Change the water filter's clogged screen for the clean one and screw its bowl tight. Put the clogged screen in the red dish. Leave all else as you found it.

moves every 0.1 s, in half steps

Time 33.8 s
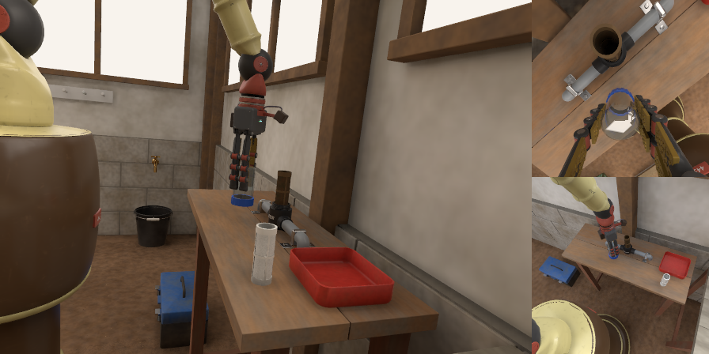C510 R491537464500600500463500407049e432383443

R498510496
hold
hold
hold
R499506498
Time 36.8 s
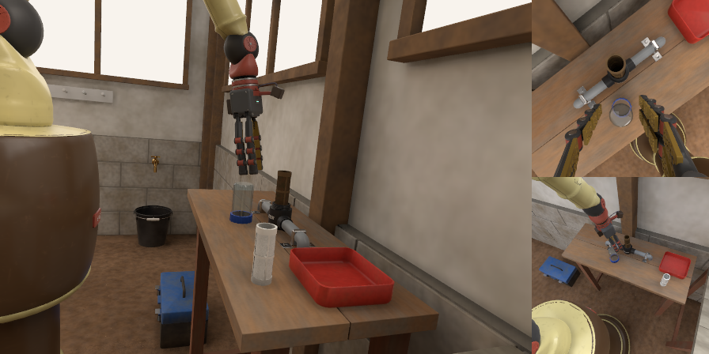C510 R496526462523597496471503404066e420376440

R523486493492488466500
R522488491492490466500
R522488491492490466500
R522488491491490469500
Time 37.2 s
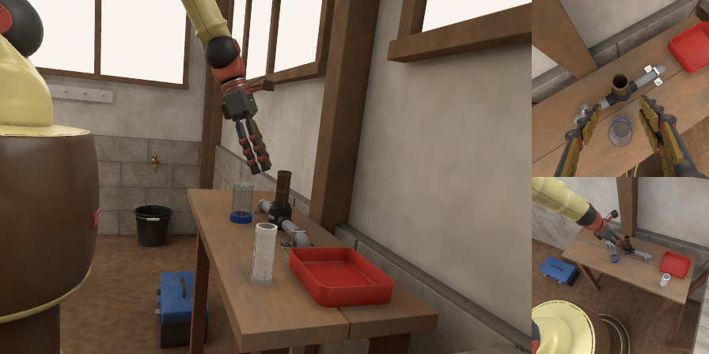C510 R501524460546588493480503402066e409381438

R521488492490492471500
R515490495494494479500
R508494498497496486500
R504496496498498492500
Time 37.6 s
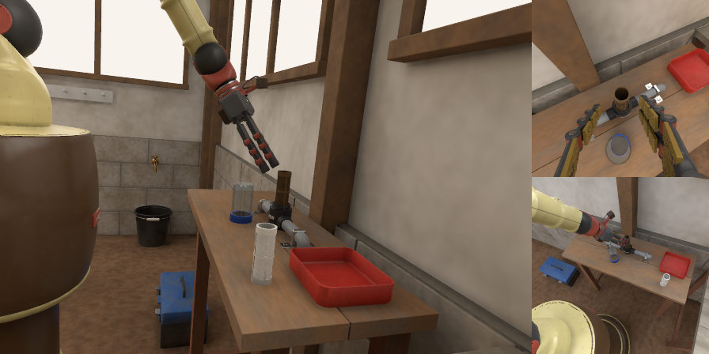C510 R505522459560580491485500401066e400390435

hold
hold
hold
R503504496500500500488
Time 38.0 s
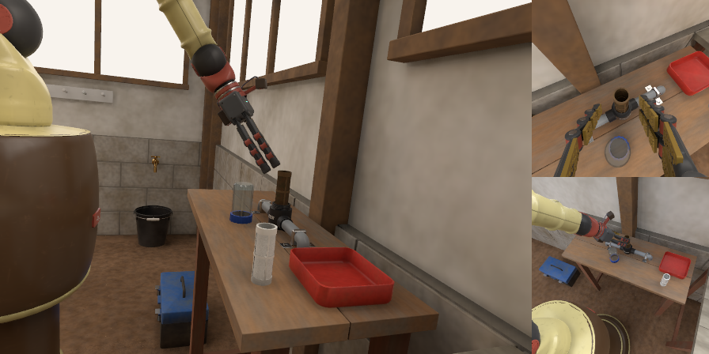C510 R505522459561579491485500401066e399391435

R511516495
R521530492500502500500
R529538490
R529542492
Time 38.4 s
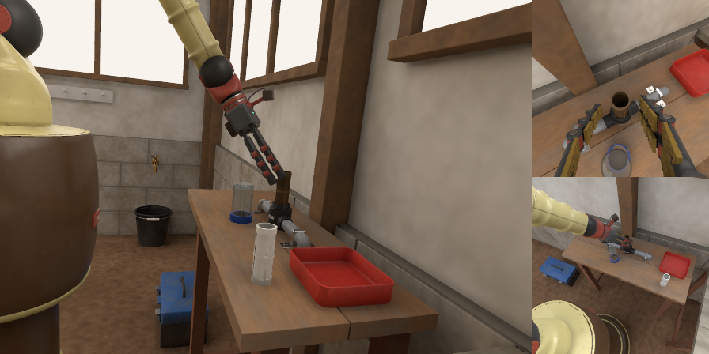C510 R511530458560579490485500401061e405396436

R525540492
R519530493
R511518495
R505506497
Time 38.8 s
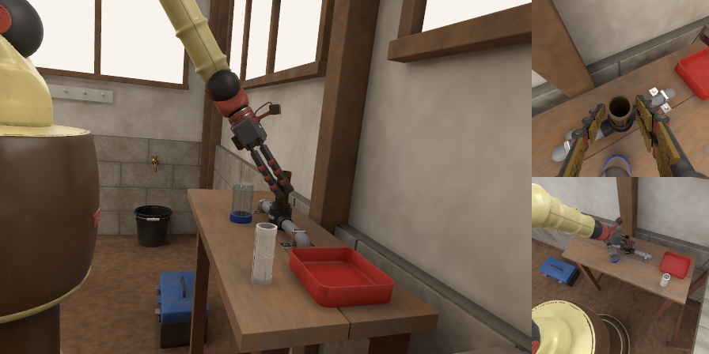C510 R515536457561579490485500401054e409402437

hold
hold
R497498499500500500466
hold
hold
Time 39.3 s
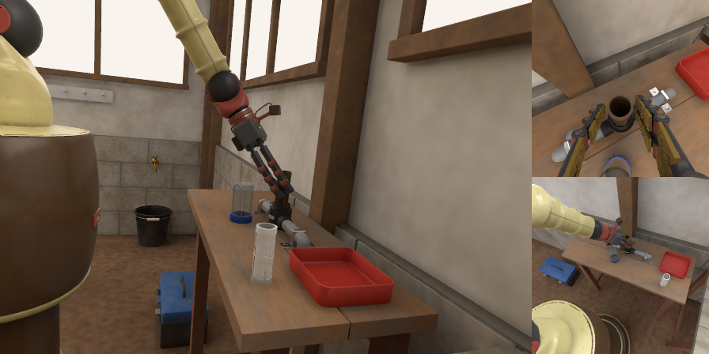C510 R515536457561579490485500401054e410403437

R498496496
hold
hold
hold
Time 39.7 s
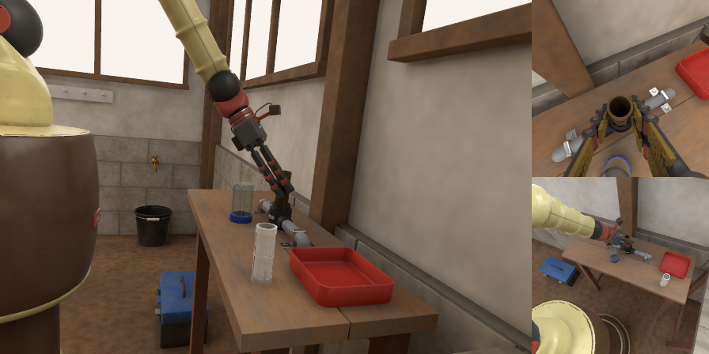C510 R515536457561579490485500401033e410403437

R499498498
hold
hold
hold
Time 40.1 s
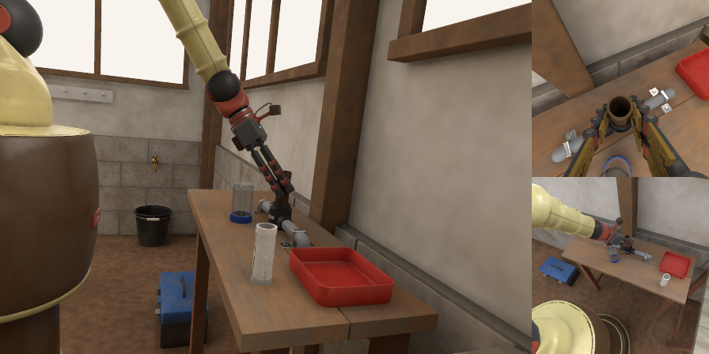C510 R515536457561579490485500401033e410403437

hold
R499486498
R499472498
R500450496
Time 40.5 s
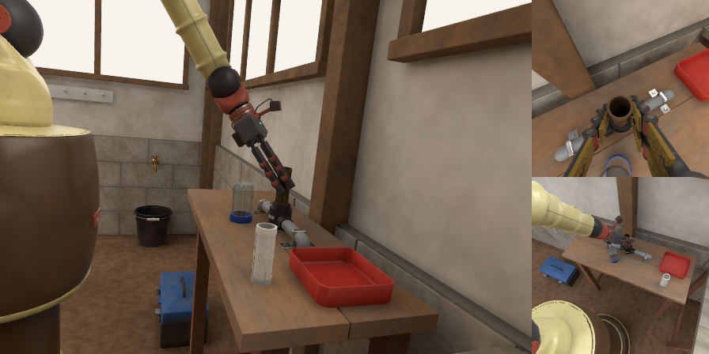C510 R515533457561579490485500401032e409401437

R501436493
R503442480500504500500
R511458463501508502500
R518476439501512502500
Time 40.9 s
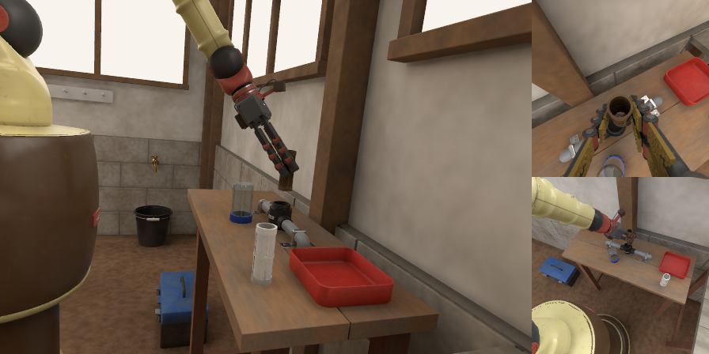C510 R517522452560579489481500402032e408392435

R526488419501514502500
R528496405498516501500
R528494401498518501500
R527496399500520500500
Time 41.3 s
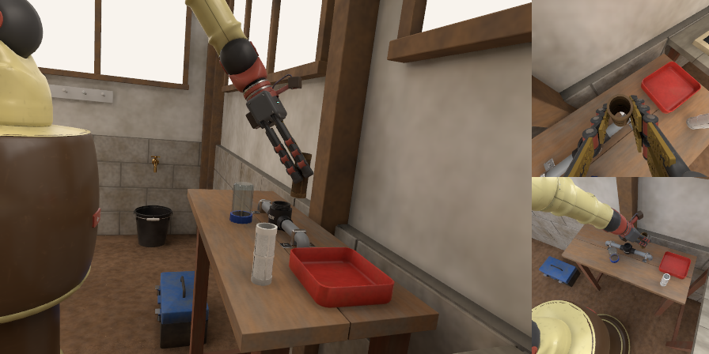C510 R522522434557580483471500404032e413390430

R529496398499520498500
R529496398497520499500
R528496401497520499500
R530496400499518498500
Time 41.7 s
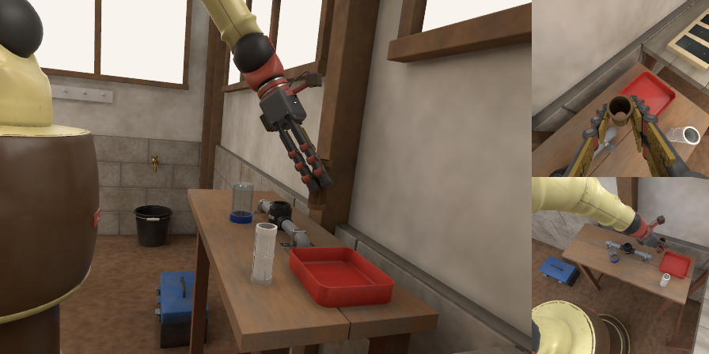C510 R530522410554580474456500410032e419391425

R528498401499518498500
R525502409498518496500
R522510419496516497500
R517526440496512497500
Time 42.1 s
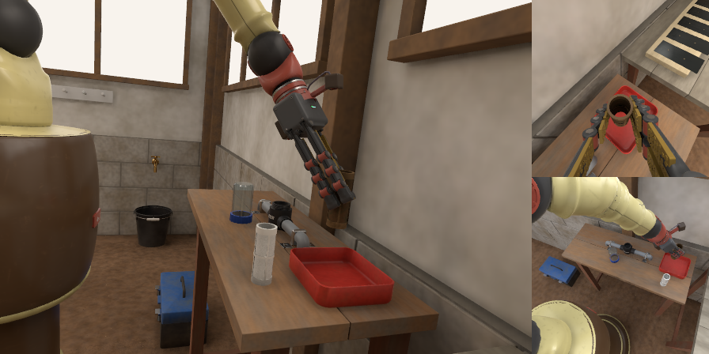C510 R535524392551580468446500416032e426394418

R511538463499508498500
R503538483499504498500
R498526496
R495512503
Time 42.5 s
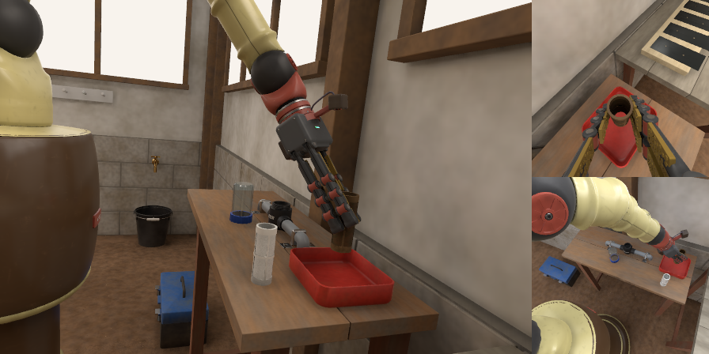C510 R537532387550579465443500418032e430401416

hold
hold
hold
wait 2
R498496501
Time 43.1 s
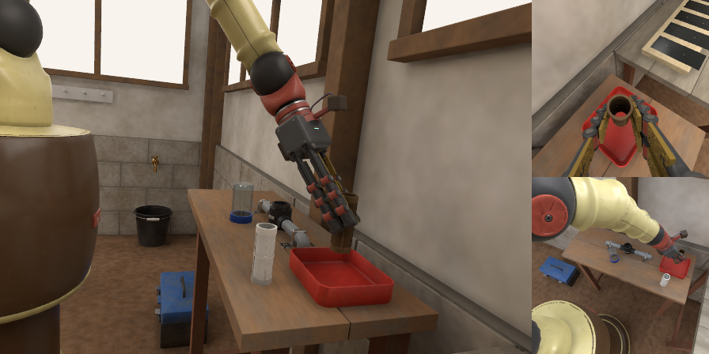C510 R537532387551579465443500418032e430402417

R497496504
hold
hold
hold
R497506499
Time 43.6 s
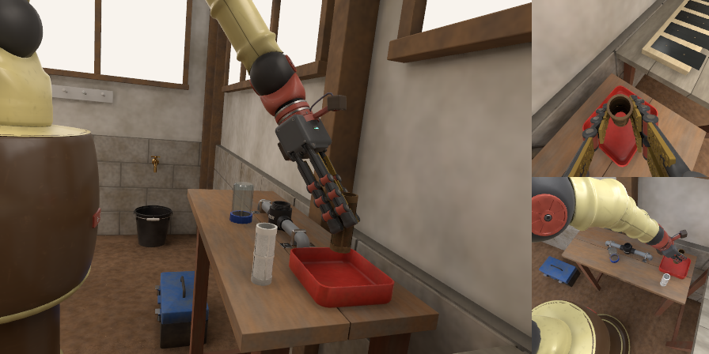C510 R537532388551579465443500418032e430401417

R497516499
R498532501
R498544501
R497548499
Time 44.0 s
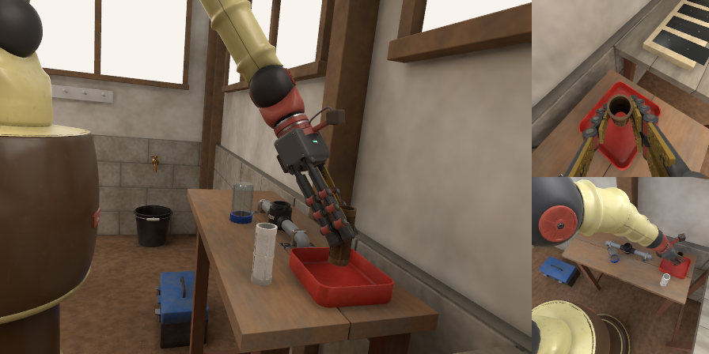C510 R537540387550579465443500418032e432407417

R497538499
R496526502
R496516502500500500529
R496506502
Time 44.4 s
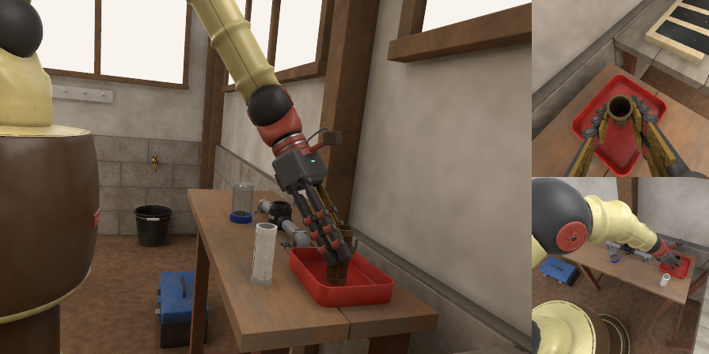C510 R537547387550579465443500418032e433413416

hold
R497500499
hold
hold
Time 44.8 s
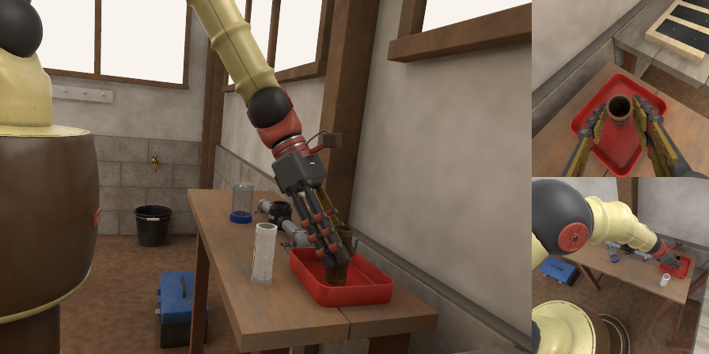C510 R537547387550579465443500418043e433413416

hold
hold
hold
hold
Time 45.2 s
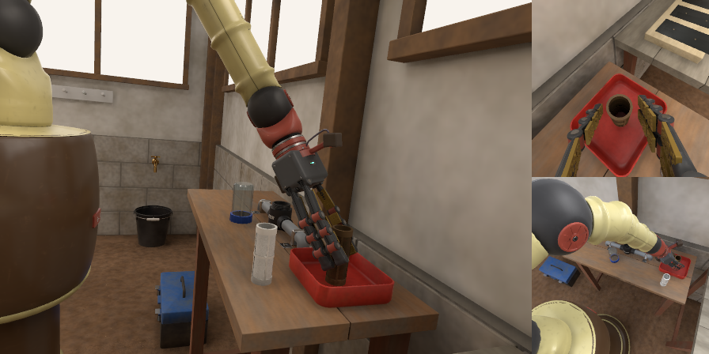C510 R537547387550579465443500418062e433413416

R493486504
R488474508
R480452514
R471436519
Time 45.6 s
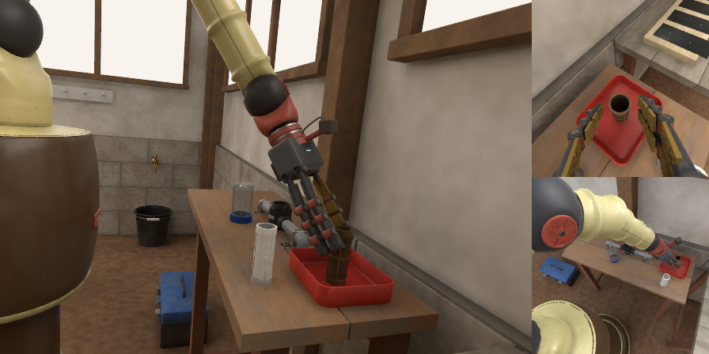C510 R534540389551579465443500418062e430409417

R464430518e461450511
R457436517500502500504
R446452509
R435470499501504502500
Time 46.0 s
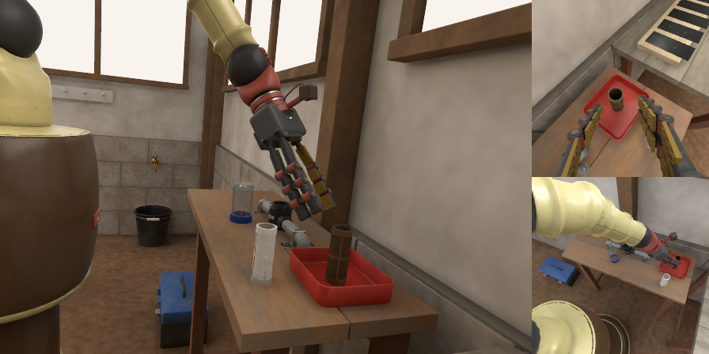C510 R524529392551579465443500418062e419398419

R419488490502506504500
R407496484502508504500
R406498483502508504500
R417498486502506504500
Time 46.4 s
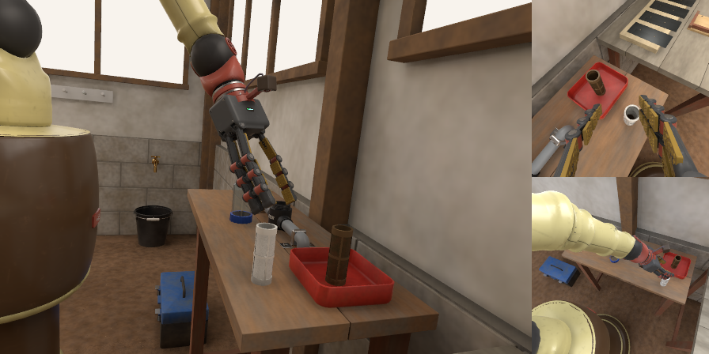C510 R505527389548580464439501421066e405394419

R441500490
R463502494499504503500
R482500496
hold
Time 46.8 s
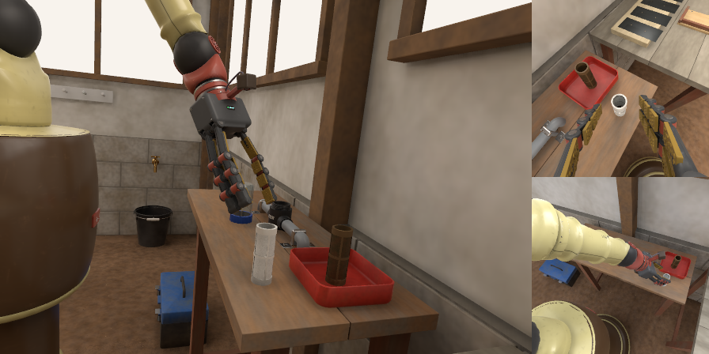C510 R498528388546580463437500422066e400392419

hold
hold
hold
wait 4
R501506497500500500488
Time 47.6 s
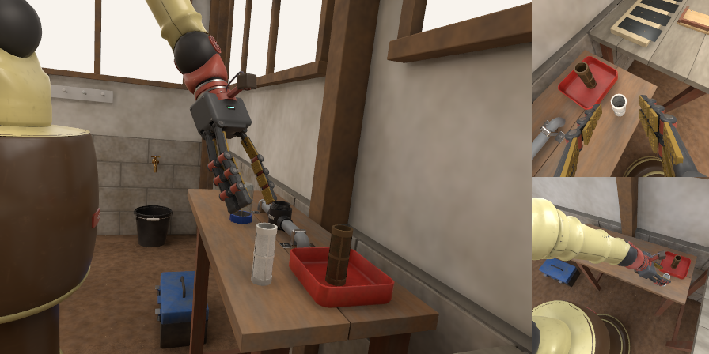C510 R498528388546581462437500422066e400392419

R504516496
R510532493
R515544490502498499500
R515548490
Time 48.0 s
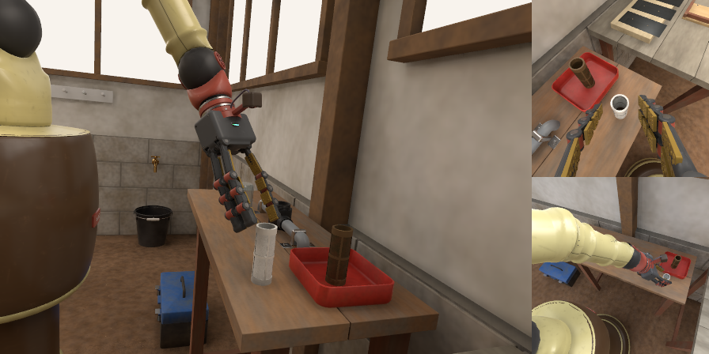C510 R502536386546581463437500422060e404398418

R512544489e532534493
R511540490e542528494
R511538490e541526493
R507532492
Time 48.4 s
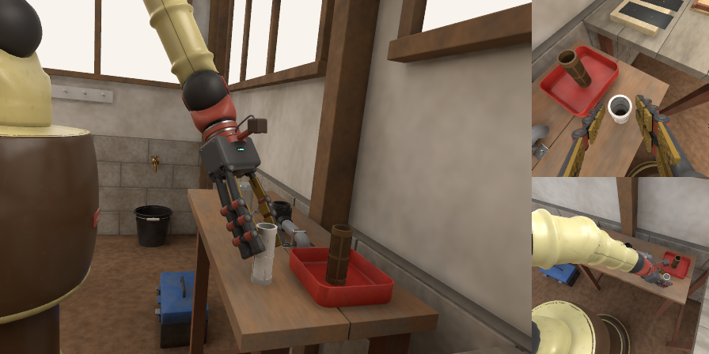C510 R504545384546581463438500422054e412404417

R504520494
R501506497
hold
hold
R497498499500500500466
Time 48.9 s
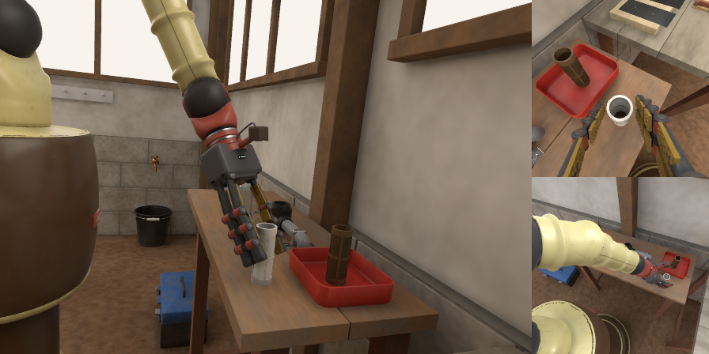C510 R505548384546581463438500422054e413407416

hold
hold
hold
hold
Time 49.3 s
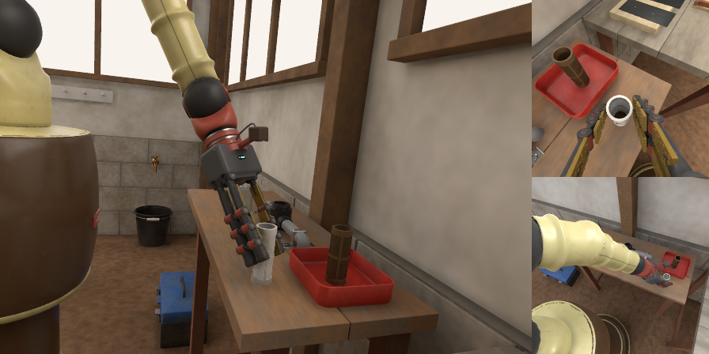C510 R505548383546581463438500422039e413407416

hold
hold
hold
hold
